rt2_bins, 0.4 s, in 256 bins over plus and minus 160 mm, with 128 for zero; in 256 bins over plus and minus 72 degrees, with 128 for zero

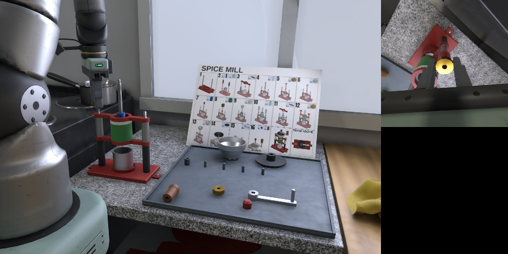R 489 149 200, 0 1 -100, 71 70 1, 28. Camera -289 -352 414, 91 27 -30, 29 -96 1

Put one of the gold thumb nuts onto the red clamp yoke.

0 128 128 118 128 128 128 255
